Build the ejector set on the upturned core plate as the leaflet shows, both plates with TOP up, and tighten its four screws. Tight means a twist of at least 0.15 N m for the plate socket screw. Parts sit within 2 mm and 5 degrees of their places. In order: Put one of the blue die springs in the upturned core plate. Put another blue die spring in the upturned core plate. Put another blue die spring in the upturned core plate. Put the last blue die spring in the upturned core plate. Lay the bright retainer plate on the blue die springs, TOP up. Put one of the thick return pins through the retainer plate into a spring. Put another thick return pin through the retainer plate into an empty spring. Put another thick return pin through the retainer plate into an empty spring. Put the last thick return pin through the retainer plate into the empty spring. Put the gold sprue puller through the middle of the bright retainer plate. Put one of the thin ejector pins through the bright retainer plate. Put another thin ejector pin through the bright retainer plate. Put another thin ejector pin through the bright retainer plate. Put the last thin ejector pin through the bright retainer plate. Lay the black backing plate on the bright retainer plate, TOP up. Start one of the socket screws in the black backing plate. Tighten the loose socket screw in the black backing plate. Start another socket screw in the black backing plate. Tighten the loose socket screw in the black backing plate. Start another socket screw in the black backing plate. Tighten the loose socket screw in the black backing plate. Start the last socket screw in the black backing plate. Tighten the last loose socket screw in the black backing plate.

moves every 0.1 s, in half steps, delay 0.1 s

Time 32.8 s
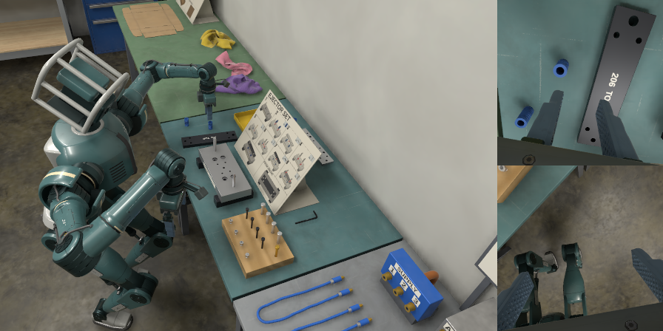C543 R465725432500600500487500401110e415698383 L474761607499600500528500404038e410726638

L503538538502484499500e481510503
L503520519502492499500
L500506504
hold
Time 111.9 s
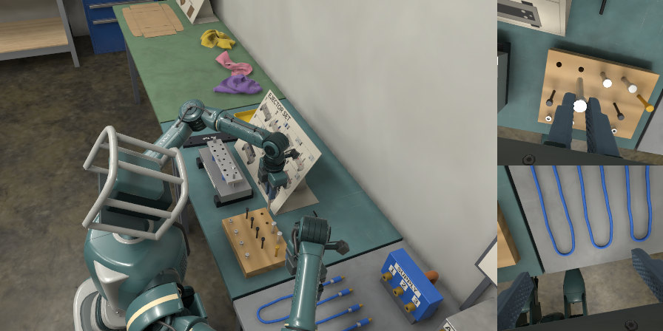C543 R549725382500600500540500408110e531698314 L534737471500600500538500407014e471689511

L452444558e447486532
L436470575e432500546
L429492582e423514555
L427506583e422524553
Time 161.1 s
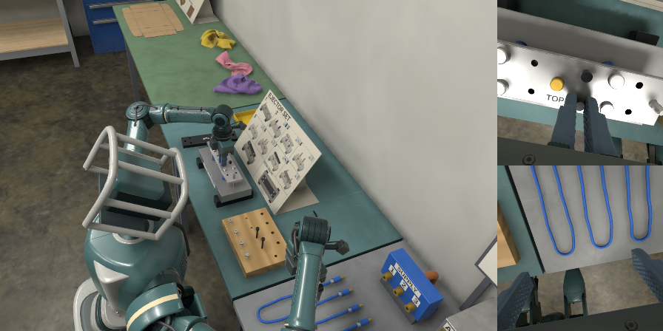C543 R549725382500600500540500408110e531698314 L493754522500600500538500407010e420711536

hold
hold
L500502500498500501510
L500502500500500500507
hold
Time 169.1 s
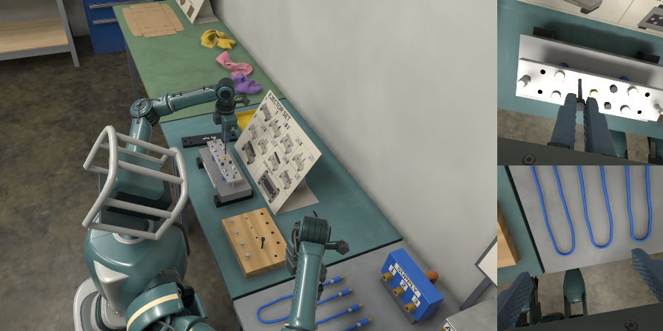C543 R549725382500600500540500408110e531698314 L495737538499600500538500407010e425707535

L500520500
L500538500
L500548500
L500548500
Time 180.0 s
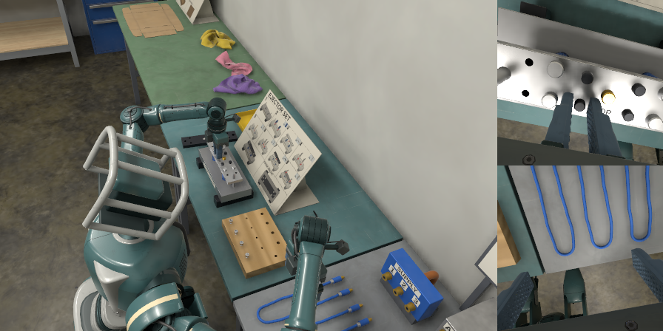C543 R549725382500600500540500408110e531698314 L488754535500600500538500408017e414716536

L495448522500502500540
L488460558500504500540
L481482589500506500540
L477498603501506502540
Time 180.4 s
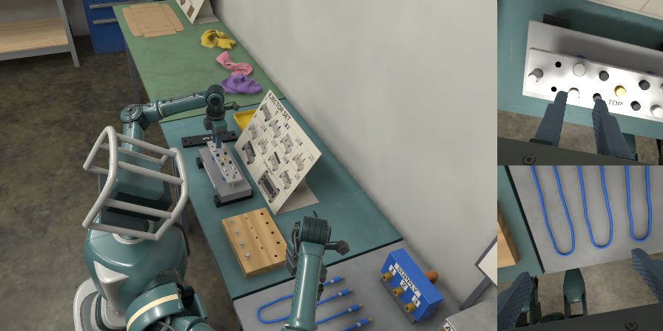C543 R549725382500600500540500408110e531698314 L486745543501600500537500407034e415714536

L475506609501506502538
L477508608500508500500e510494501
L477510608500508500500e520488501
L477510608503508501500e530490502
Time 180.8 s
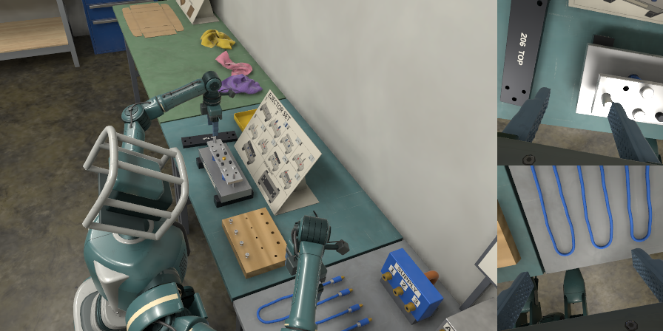C543 R549725382500600500540500408110e531698314 L481746567500600499532499405070e416714536

L478524602503506501500e534494502
L481544591503506501500e533498500
L485564569503506501500
L492578543
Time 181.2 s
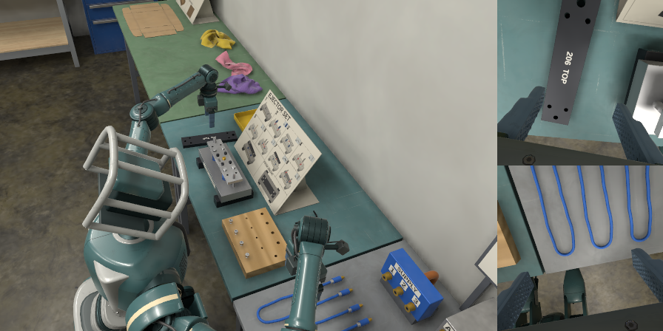C543 R549725382500600500540500408110e531698314 L476753587500600499527499404076e423712536

L496580524
L499570510
L499548503
L500520500
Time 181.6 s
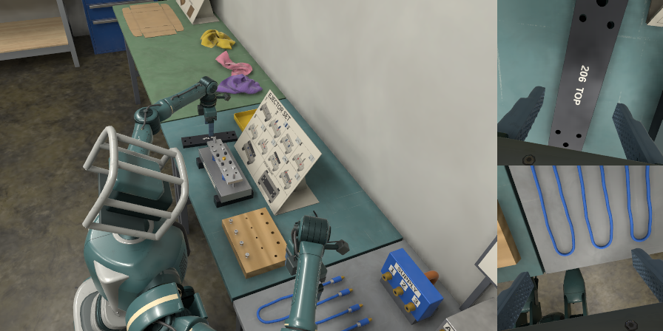C543 R549725382500600500540500408110e531698314 L475769592499600499526499403076e425717537

hold
hold
hold
L502522499
L502542499
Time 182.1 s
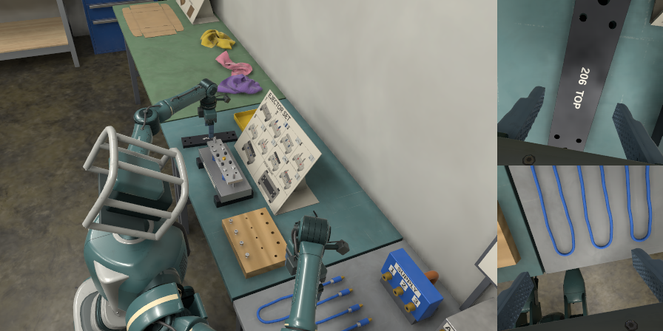C543 R549725382500600500540500408110e531698314 L475770592500600500526500403076e425718537

L500544500
L502536499
L502530499
L500526500
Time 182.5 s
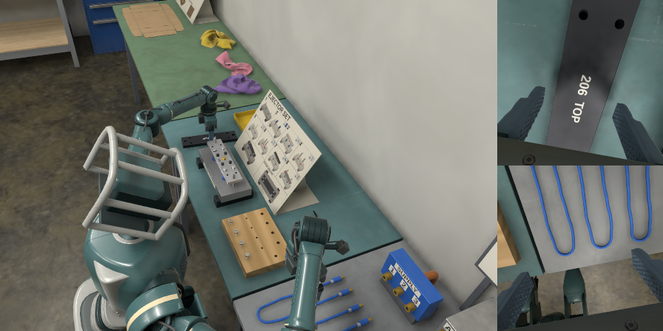C543 R549725382500600500540500408110e531698314 L475780592500600500526500403076e425721537

L500516500
hold
hold
L500500500500500500460
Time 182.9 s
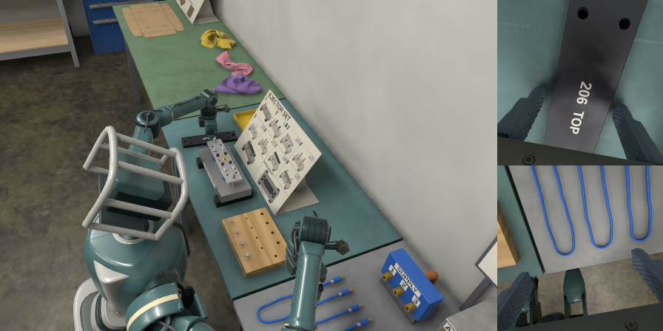C543 R549725382500600500540500408110e531698314 L475782591500600500526500403076e425722537

L500500500500500500460
L500500500500500500460
L500500500500500500460
L500500500500500500460
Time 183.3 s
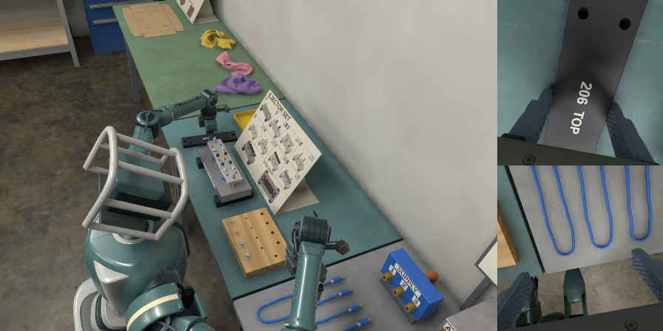C543 R549725382500600500540500408110e531698314 L475783592500600500526500403058e425722537

L499500498500500500490
L499500498500500500490
L500500500500500500490
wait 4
L500472500
L499442498
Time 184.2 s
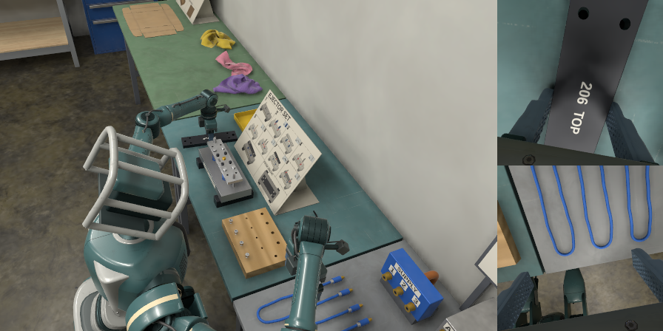C543 R549725382500600500540500408110e531698314 L475782592500600500526500403058e425722537

L502410496e503468501
L505388492
L506390484
L506402472
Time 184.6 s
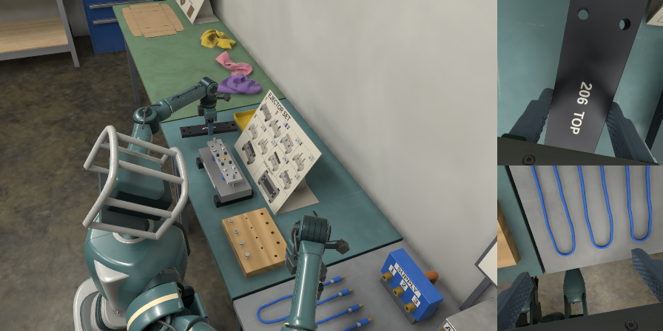C543 R549725382500600500540500408110e531698314 L476763590499600499526500403058e424716536

L505418463500494500500
L504432459500486500500
L504450459502476499500
L505462461501468497500
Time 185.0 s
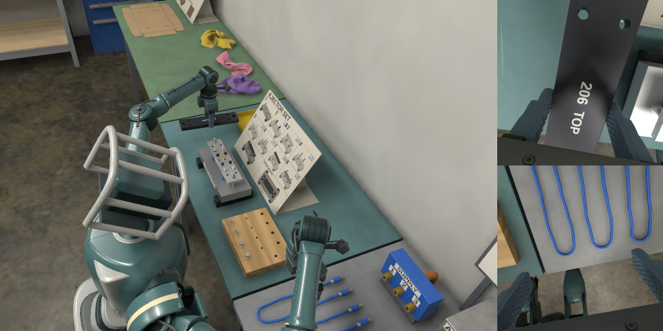C543 R549725382500600500540500408110e531698314 L476751583499600500534500406058e422713536

L505468461499464498500
L506472458500464500500
L506474453500466500500
L504478452500466500500
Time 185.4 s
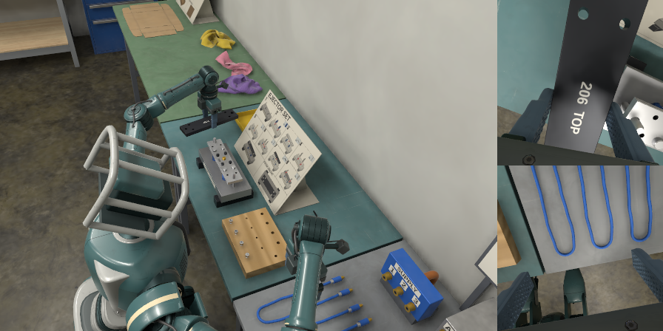C543 R549725382500600500540500408110e531698314 L478747575499600500559501419058e418714536

L505482449499466498500
L506484446499466498500e481496496
L508486442500464500500
L507486441500464500500
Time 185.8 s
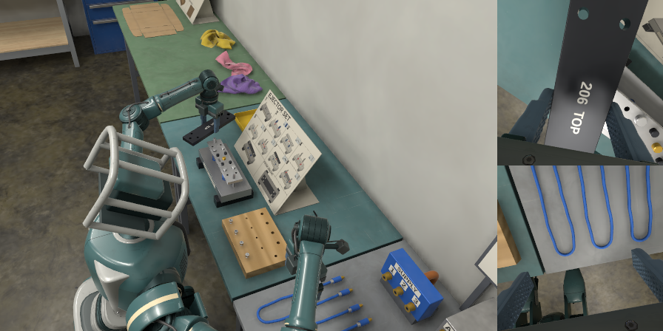C543 R549725382500600500540500408110e531698314 L479745564500600500578500438058e414714535

L507488441498466501500
L505488442498466501500
L507490441500466500500
L507490441500466500500
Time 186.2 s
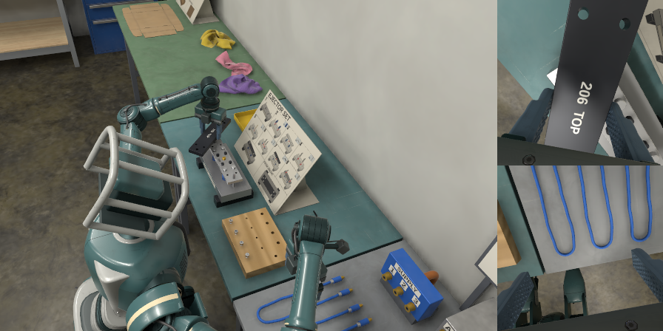C543 R549725382500600500540500408110e531698314 L480745550499600500594501465058e412715535

L507490441499464498500
L506488443499464498500
L506488443500466500500
L507490441500466500500
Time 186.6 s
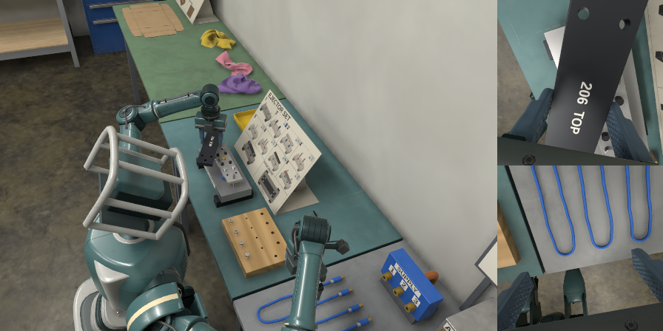C543 R549725382500600500540500408110e531698314 L482745538499600500600501493058e412715535

L507490441500464500500
L507490441497464499500
L508488442499466498500
L506490443500468500500
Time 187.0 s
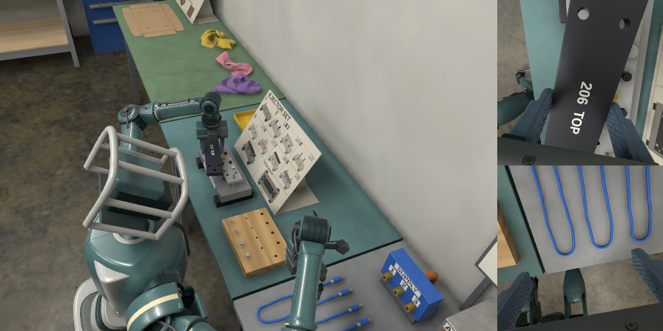C543 R549725382500600500540500408110e531698314 L483745525500600500598500521058e414714535

L506490451500470500500
L505490461500476500500e510488501
L502488477500488500500e504488500
Le499494498
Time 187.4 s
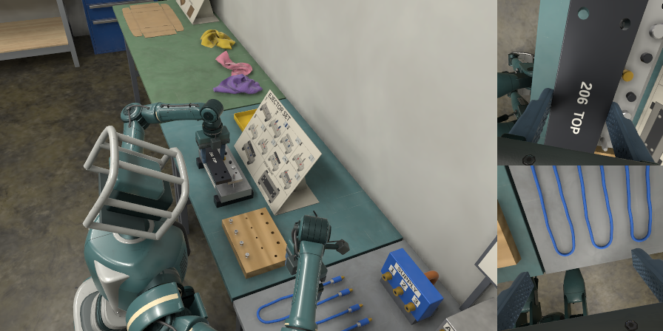C543 R549725382500600500540500408110e531698314 L484745517499600501593500537058e416712535

L500490500
hold
L503490501
L514490517
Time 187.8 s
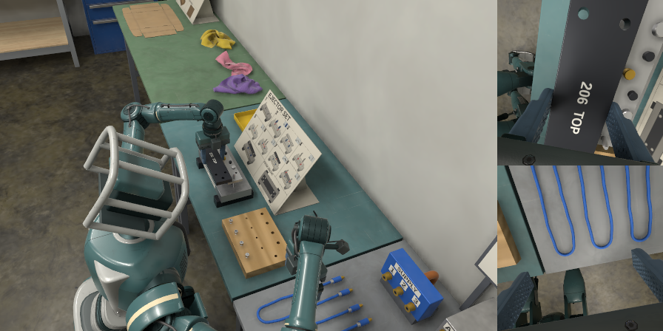C543 R549725382500600500540500408110e531698314 L484745517499600500593501537058e416712535

L526490536499498498500
L535492551
L539494556
L530500543
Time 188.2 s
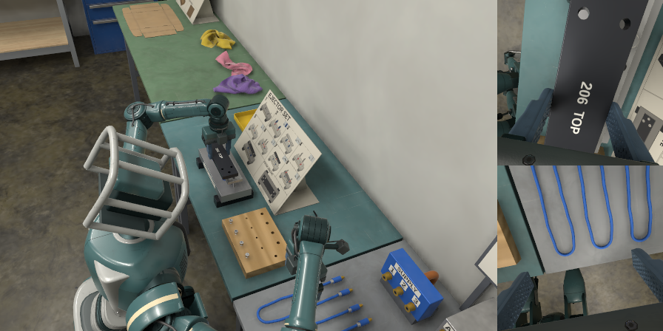C543 R549725382500600500540500408110e531698314 L492745527499600499592501538058e420711536

L517506522
L506502506
hold
hold
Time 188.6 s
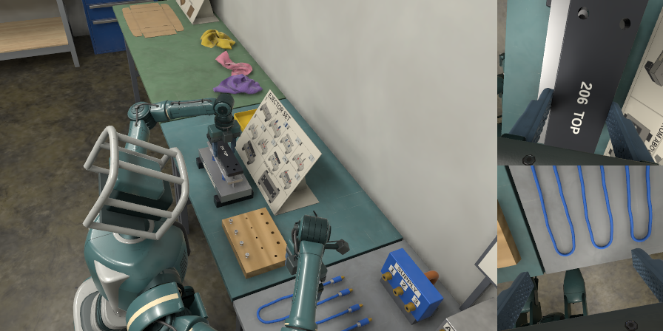C543 R549725382500600500540500408110e531698314 L494748531500600500592501538058e422711536

L499488498
hold
hold
L498488497
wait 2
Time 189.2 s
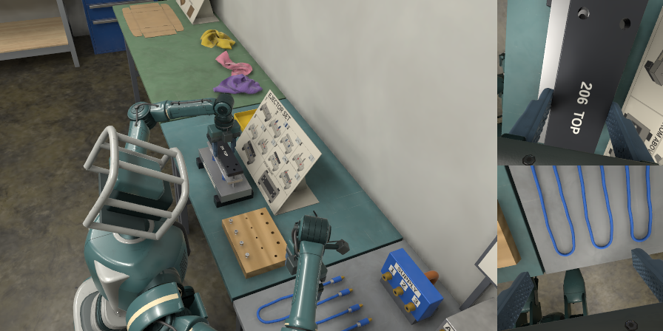C543 R549725382500600500540500408110e531698314 L494747530500600500592500538058e422711536

L499488498
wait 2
L499492498
L499494498
L501498497
L501500497
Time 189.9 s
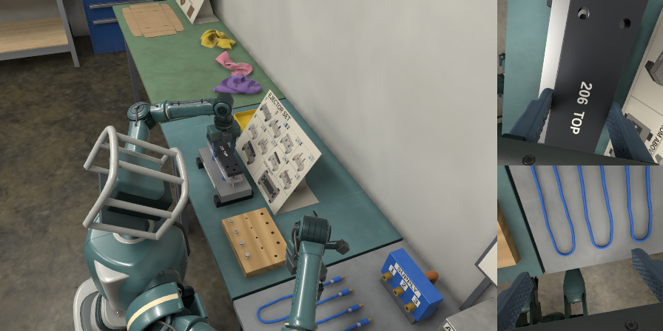C543 R549725382500600500540500408110e531698314 L494748530500600500592500538058e421712536

L499502498
L497502499
hold
hold
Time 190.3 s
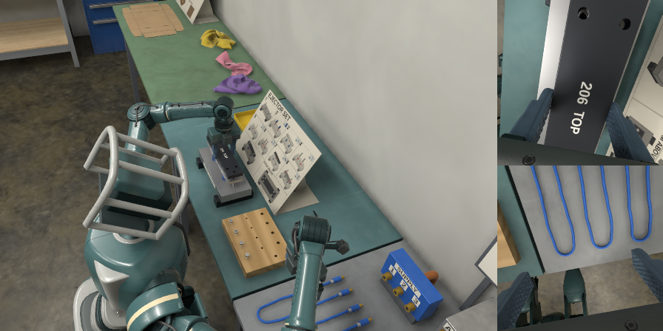C543 R549725382500600500540500408110e531698314 L494751530500600500592500538058e421713536

L501488497
hold
hold
L499498498
L499506498e497498499
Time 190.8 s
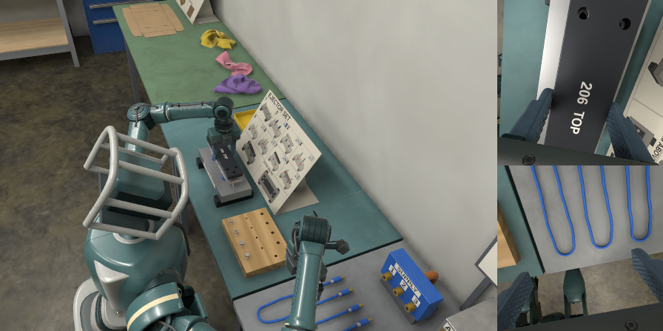C543 R549725382500600500540500408110e531698314 L494751530500600500592500538058e421713536

L499508498e497496499
L499500498
L499494498
hold
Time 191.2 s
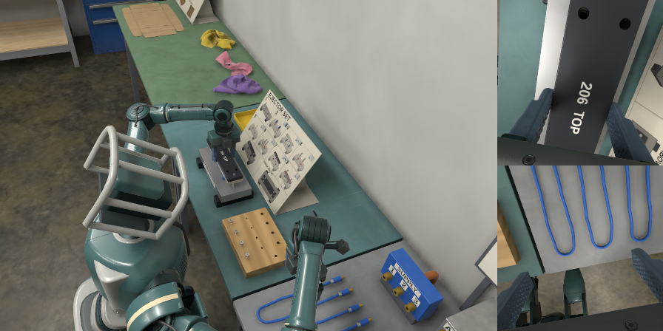C543 R549725382500600500540500408110e531698314 L494754530500600500592500538058e420713536

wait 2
L499498498500500500512
hold
L500500500
hold
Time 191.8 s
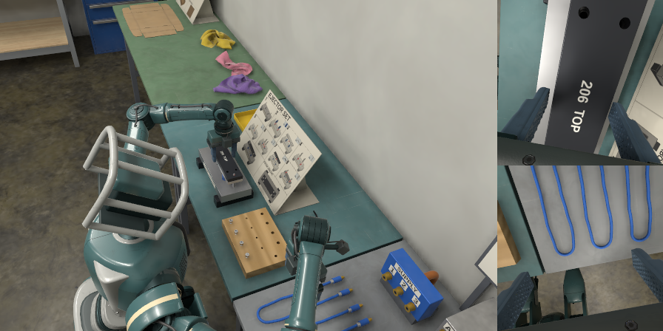C543 R549725382500600500540500408110e531698314 L494753530500600500593500538070e421712536

L500498500
L499474498
L500448496500502500460
L500446486500510500460
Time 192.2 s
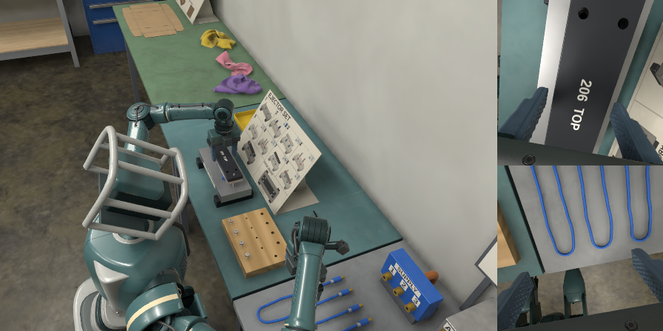C543 R549725382500600500540500408110e531698314 L494751530500600500593500538070e421712536

L503456472500518500461
L505476461500528500500
L508496457500534500500
L507506452498538501500
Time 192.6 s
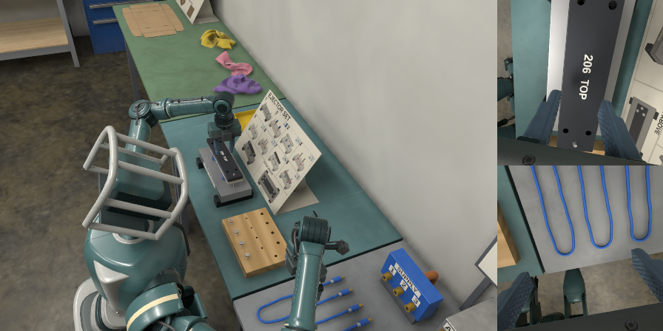C543 R549725382500600500540500408110e531698314 L494742525500600500597500525038e424709535

L506508451498538501500
L505510449500536500500e515490497
L508510450500536500500e517488496
L508510450500538500500
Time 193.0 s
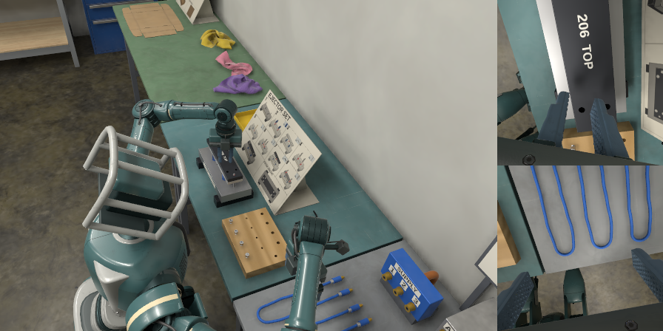C543 R549725382500600500540500408110e531698314 L496744513499600500600501494026e428707535

L508510450500538500500
L507510448500538500500
L507510448498538501500
L508510450498536501500
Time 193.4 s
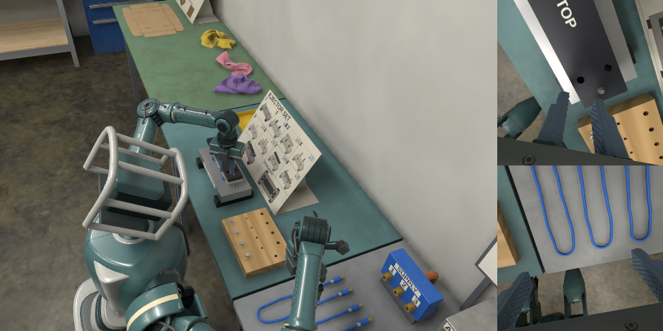C543 R549725382500600500540500408110e531698314 L498746501499600500594501465026e433706534

L508510450499536498500
L506508451499536498500
L506508451500536500500
L507510448500538500500e534488490
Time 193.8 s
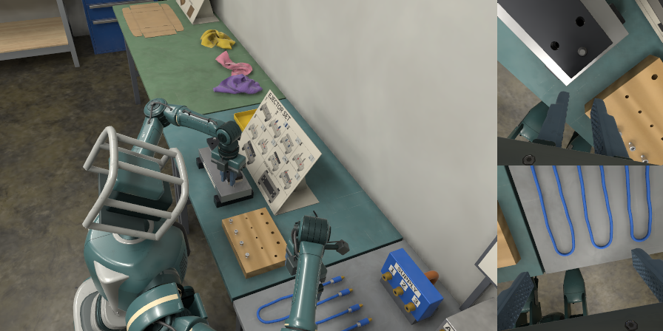C543 R549725382500600500540500408110e531698314 L499748492500600500583500444026e438705533

L508510450500538500500e534490490
L507510452498538501500e536494489
L507514455498536501500e535496487
L506518458500536500500
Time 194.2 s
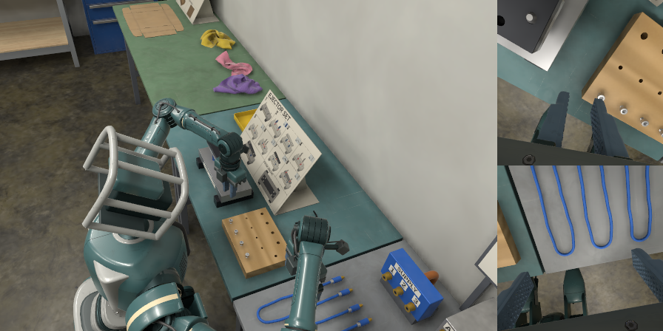C543 R549725382500600500540500408110e531698314 L501750481499600500563501422026e446703531

L505524461500536500500
L506536465499528498500
L504550469499518498500
L503558479500508500500
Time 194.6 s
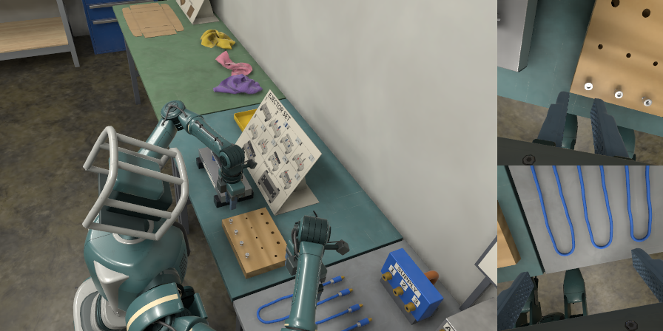C543 R549725382500600500540500408110e531698314 L502756472499600500541500409026e453704529

L502554489
L501534497
hold
hold
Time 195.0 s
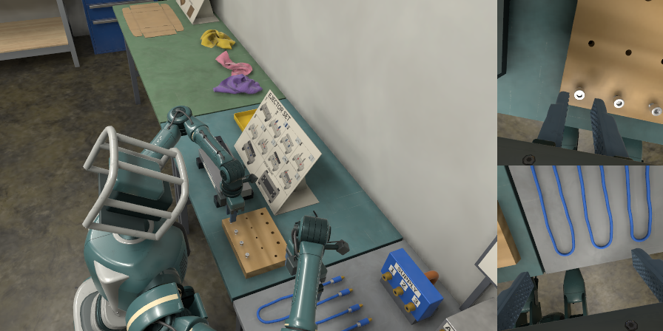C543 R549725382500600500540500408110e531698314 L503766469499600500538500407026e457708528

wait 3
L501500502
L501502502
hold
hold
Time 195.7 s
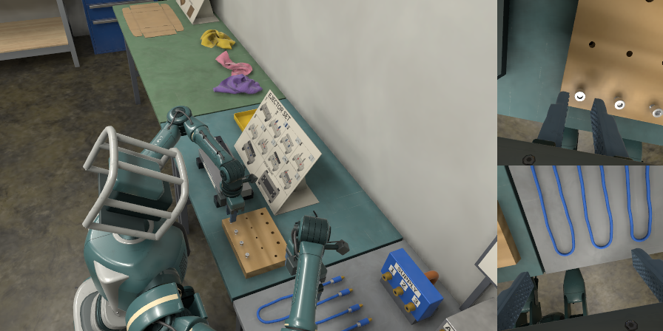C543 R549725382500600500540500408110e531698314 L503766469499600500538500408026e457709528

hold
L500512500
L500524500
L500526500
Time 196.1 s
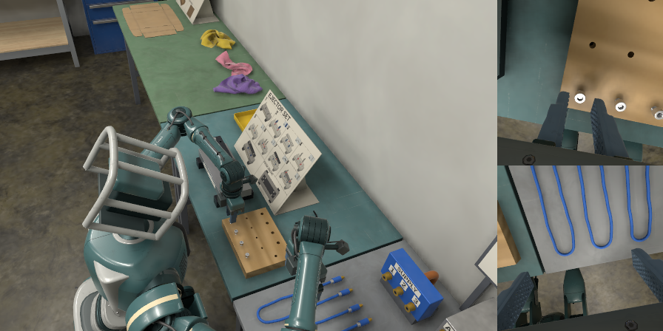C543 R549725382500600500540500408110e531698314 L503768469499600500538500408026e457709528

L500520500
L500512500
hold
hold
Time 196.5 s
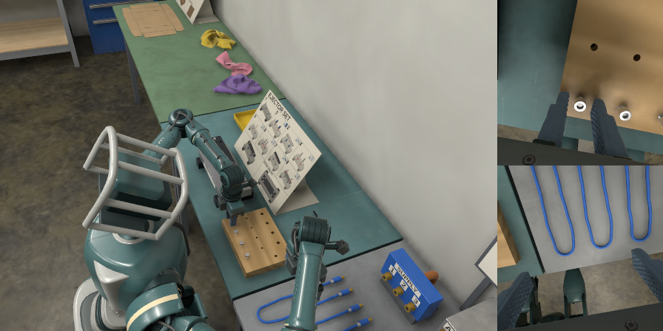C543 R549725382500600500540500408110e531698314 L503772469499600500538500408026e457711528

L500500500500500500474
hold
hold
hold
hold
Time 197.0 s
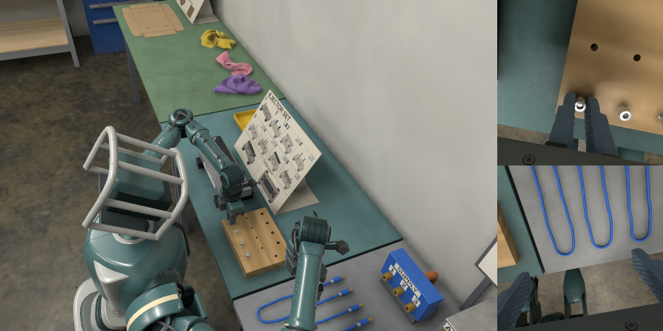C543 R549725382500600500540500408110e531698314 L503772469499600500538500408012e457711529

hold
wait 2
L500474500e498482497
L501450502500498500500e492470498
L502448511500488500500
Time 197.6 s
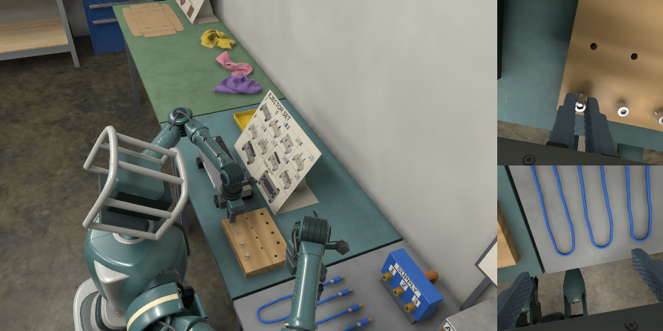C543 R549725382500600500540500408110e531698314 L503768469499600500538500408011e457710528

L502460525500478500500
L502468532500470500500
L503472534500466500500
L504472536500464500500
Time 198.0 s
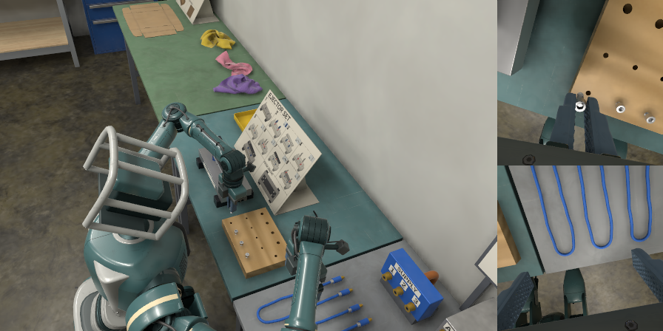C543 R549725382500600500540500408110e531698314 L503760475499600500554500416011e453706529

L502474537500464500500
L502474537500466500500
L502474537500466500500
L502476537500466500500
